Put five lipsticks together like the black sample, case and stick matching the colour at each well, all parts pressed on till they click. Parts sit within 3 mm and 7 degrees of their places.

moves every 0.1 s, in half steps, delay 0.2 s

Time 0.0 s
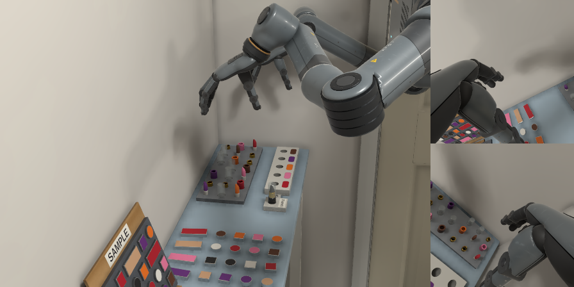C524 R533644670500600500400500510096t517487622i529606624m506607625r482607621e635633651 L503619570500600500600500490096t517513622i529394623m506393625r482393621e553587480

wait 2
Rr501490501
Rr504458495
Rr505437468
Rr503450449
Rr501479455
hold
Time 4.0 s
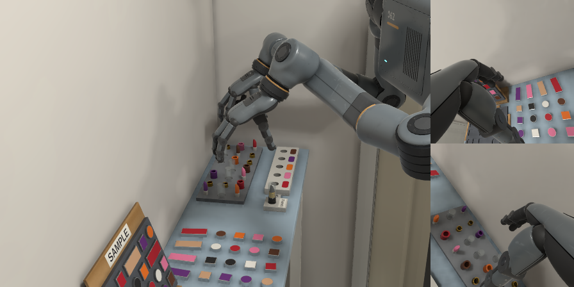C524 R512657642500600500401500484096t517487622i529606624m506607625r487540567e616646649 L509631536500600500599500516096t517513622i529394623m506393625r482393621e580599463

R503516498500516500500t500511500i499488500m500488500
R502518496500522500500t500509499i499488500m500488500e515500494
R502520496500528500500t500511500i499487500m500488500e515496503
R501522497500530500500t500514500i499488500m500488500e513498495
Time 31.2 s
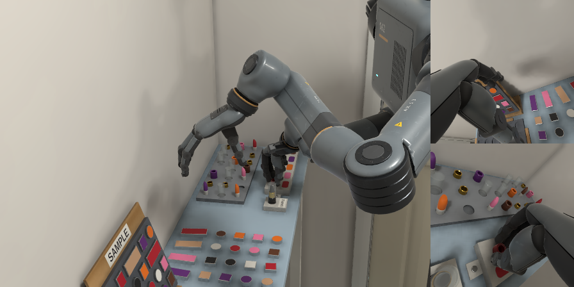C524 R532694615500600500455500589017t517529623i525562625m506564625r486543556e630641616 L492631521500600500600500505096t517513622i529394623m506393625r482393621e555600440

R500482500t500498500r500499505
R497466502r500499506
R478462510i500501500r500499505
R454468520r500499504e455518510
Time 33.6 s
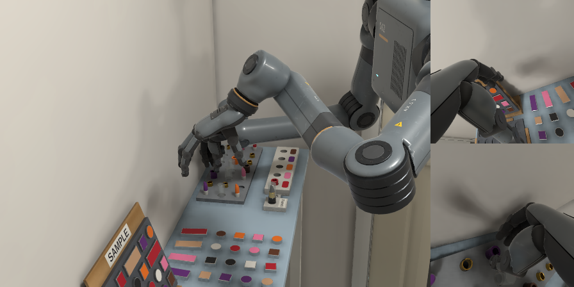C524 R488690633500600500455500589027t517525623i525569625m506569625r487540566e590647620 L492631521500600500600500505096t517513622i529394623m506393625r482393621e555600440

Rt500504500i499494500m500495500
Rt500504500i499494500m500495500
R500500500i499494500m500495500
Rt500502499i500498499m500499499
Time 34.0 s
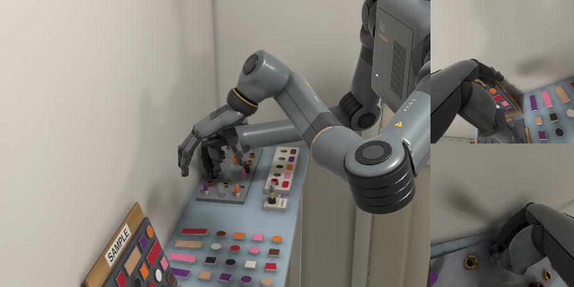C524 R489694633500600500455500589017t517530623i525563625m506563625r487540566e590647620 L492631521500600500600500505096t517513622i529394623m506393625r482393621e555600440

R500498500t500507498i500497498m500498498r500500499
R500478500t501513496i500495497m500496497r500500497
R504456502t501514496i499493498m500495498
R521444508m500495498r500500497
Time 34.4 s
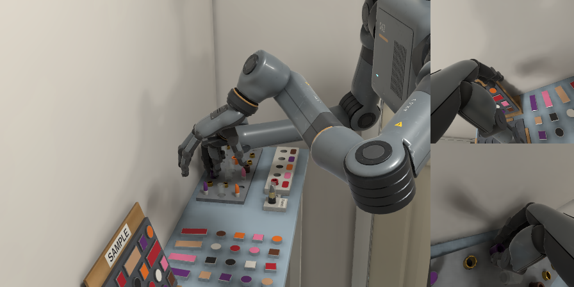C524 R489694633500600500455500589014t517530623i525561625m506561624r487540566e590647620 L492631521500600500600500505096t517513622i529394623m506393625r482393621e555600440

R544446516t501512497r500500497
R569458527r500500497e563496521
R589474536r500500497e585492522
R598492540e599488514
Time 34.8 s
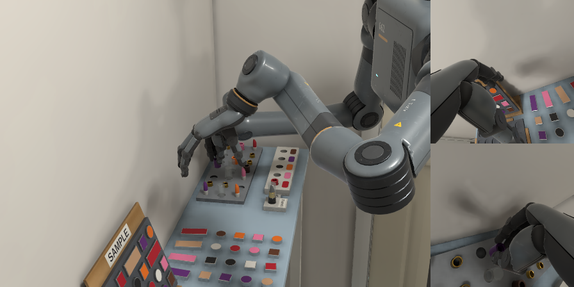C524 R493683635500600500455500589013t517532623i525561625m506561624r487540562e594647621 L492631520500600500600500505096t517513622i529394623m506393625r482393621e555600440

R601504541r500501497e603480509
R600514539e603474505
R597522538e601466498
R599526537r500501499e599460495
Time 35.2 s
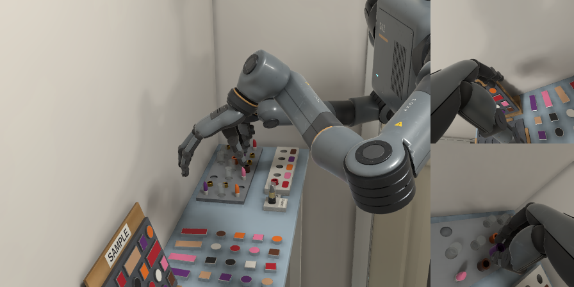C524 R510680642500600500455500589013t517532623i525561625m506561624r487540559e614644625 L492631521500600500600500505096t517513622i529394623m506393625r482393621e555600440

R596526536500502500500e593456492
R577522529
R553516522
R525508511
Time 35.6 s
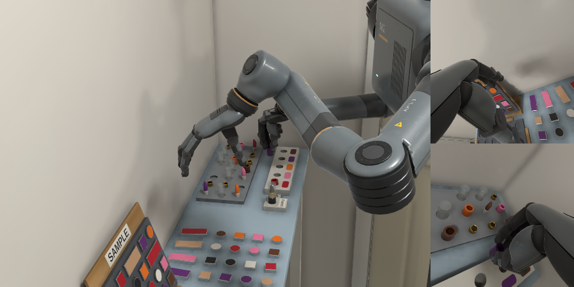C524 R534685652500600500455500589013t517532623i525561625m506561624r487542557e636636625 L492631521500600500600500505096t517513622i529394623m506393625r482393621e555600440

R506504503
R500500500
hold
R500500500
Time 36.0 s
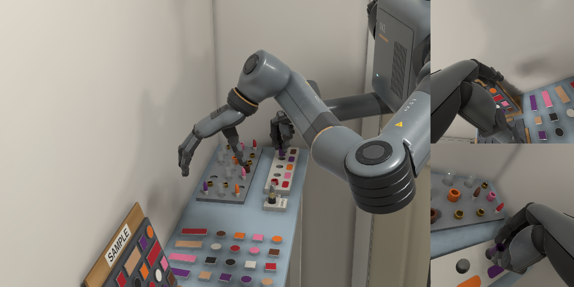C524 R541688655500600500455500590013t517532623i525561625m506561624r487542557e642632624 L492631521500600500600500505096t517513622i529394623m506393625r482393621e555600440

R500508500
R500516500
R499516498
R499514498
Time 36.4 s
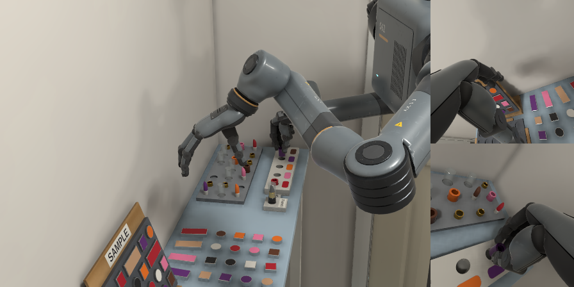C524 R541688655500600500455500590013t517532623i525561625m506561624r487542557e642632623 L492631521500600500600500505096t517513622i529394623m506393625r482393621e555600440

R500510500
R500508500
R500506500
hold
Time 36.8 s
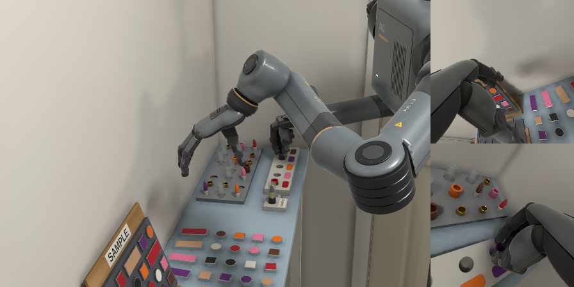C524 R541691655500600500456500590013t517532623i525561625m506561624r487542557e642632623 L492631521500600500600500505096t517513622i529394623m506393625r482393621e555600440

hold
hold
R500504500t501506498i500496499m500497499
R500510500t500501500i500499500m500499500
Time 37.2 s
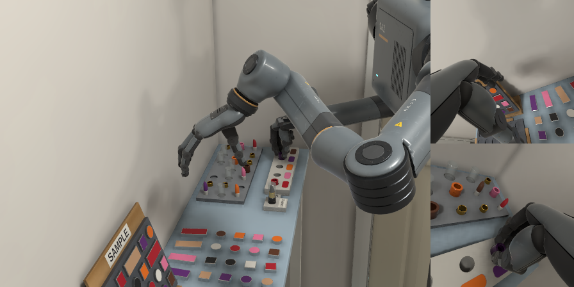C524 R541692655500600500455500590013t517532623i525561625m506561624r487542557e641633623 L492631521500600500600500505096t517513622i529394623m506393625r482393621e555600440

R500510500t500499500i500501500m500501500
Rt500499500i500502500m500502500
Rt500498500i500502500m500503500
Rt500498500i500503500m500503500
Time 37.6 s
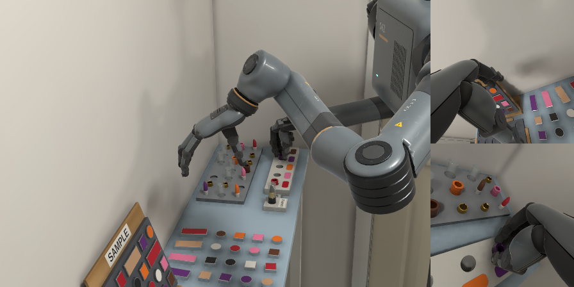C524 R541694655500600500455500590015t517530624i525562625m506561625r487542557e641633622 L492631521500600500600500505096t517513622i529394623m506393625r482393621e555600440

Rt500495500i501506500m500505500r500499504
R500498500t500497500r500498506
R500482500m500503500r500498506
R496464500r500499505
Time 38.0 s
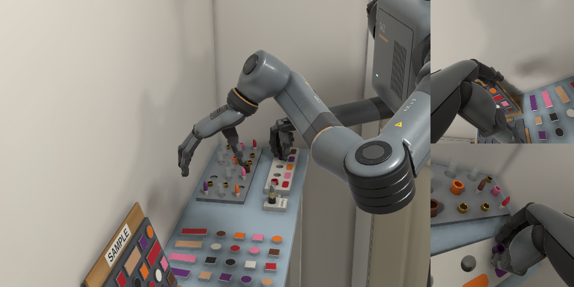C524 R541694655500600500455500590022t517527624i525565625m506566625r487542558e641633622 L492631521500600500600500505096t517513622i529394623m506393625r482393621e555600440

R475462501r500500504e482506517
R449470500e457520525
R419480501e426534528
R399488502
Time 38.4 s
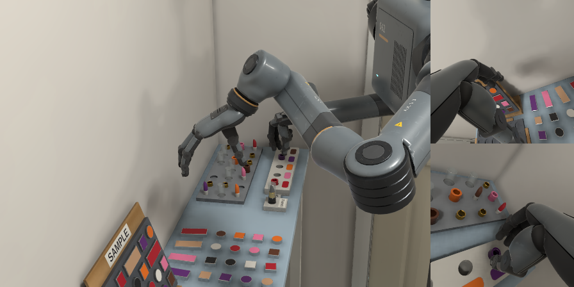C524 R540689655500600500456500590027t516525623i525569625m506568625r487540564e640633624 L492631521500600500600500505096t517513622i529394623m506393625r482393621e555600440

R390492502
R394496502500498500500
R415496501
R442498500
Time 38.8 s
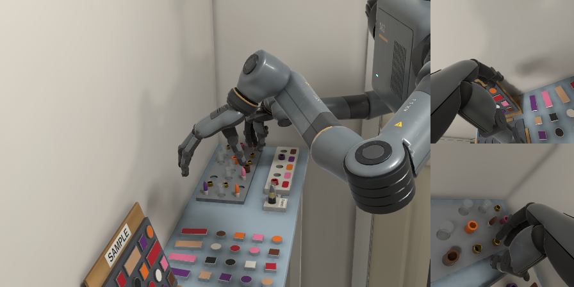C524 R522685655500600500456500590027t516525623i525569625m506568625r487540566e620641628 L492631521500600500600500505096t517513622i529394623m506393625r482393621e555600440

R469498499
hold
hold
hold
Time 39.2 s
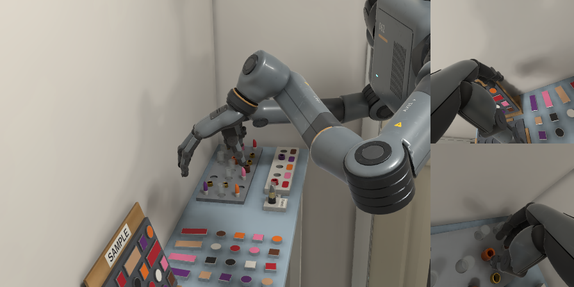C524 R505685654501600500455500589027t516525623i526569625m506568625r487540566e606644629 L492631521500600500600500505096t517513622i529394623m506393625r482393621e555600440

hold
hold
R500520500e502498503
R502538499e503498501
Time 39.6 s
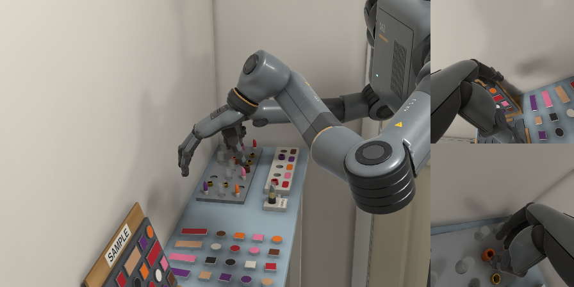C524 R505684654500600500455500589027t516525623i526569625m506568625r487540566e607644629 L492631521500600500600500505096t517513622i529394623m506393625r482393621e555600440

R502542499e502500496
R500534500t500503500i500495499m500497500e500502496
R500522500t500505500i499493499m500495500e499502498
R500510500m500495500
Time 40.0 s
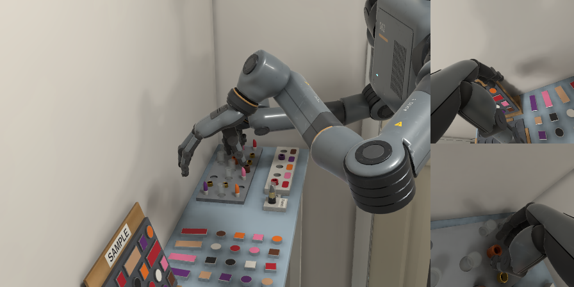C524 R505692654500600500455500589027t516525623i525569625m506568625r487540566e607643629 L492631521500600500600500505096t517513622i529394623m506393625r482393621e555600440

Rt500504500i500496500m500495500
R500500500t500504500i500496500m500495500
Rt500499500i500501500m500495500
Rt501503499i500499500m500499499
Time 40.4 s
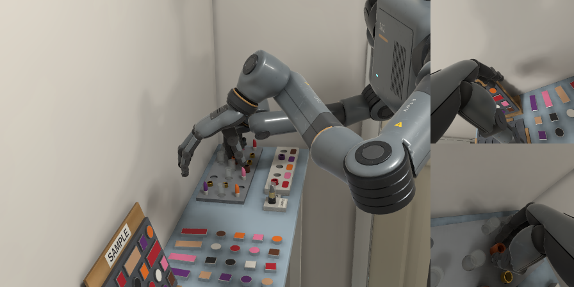C524 R505694654500600500455500589016t516530624i525562625m506562625r487540566e607644629 L492631521500600500600500505096t517513622i529394623m506393625r482393621e555600440

R500498500t501509497i500497499m500498498r500500498
R500488500t501511497i500496499m500498498r500500497
R503474498t500507498i500497499r500500497
R524468490t500507499i500496499m500496499r500500497
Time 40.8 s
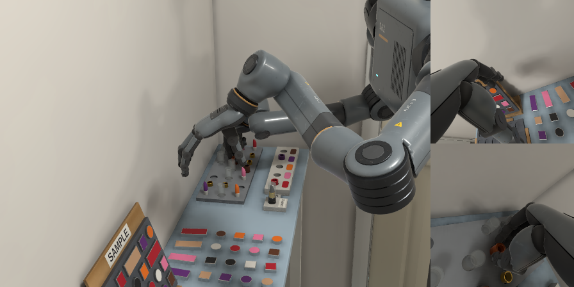C524 R505693654500600500455500589014t517531623i525562625m506561624r487540565e607644629 L492631521500600500600500505096t517513622i529394623m506393625r482393621e555600440

R549470480t500507498r500500497
R575480470t501508498m500495498r500500497
R592490462t501510498i500495499r500500497e590482479
R599498460t501511497i500494498m500494498e598472477
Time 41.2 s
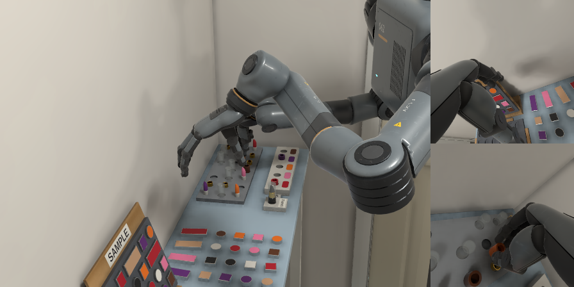C524 R512687652500600500455500589013t517532623i525562625m506561625r487540561e612643628 L492631521500600500600500505096t517513622i529394623m506393625r482393621e555600440

R595502460t501512497i499493498m500494498r500501498e593466473
R576506467e574470475
R554506477500502500500r500501499e551476484
R528504488r500501499e525486492
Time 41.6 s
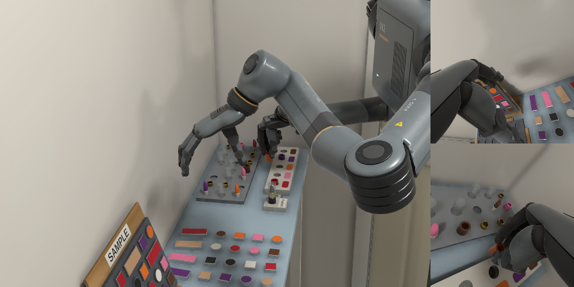C524 R533687644500600500455500589013t517532623i525561625m506561625r487541558e633638623 L492631521500600500600500505096t517513622i529394623m506393625r482393621e555600440

hold
hold
hold
R500510500
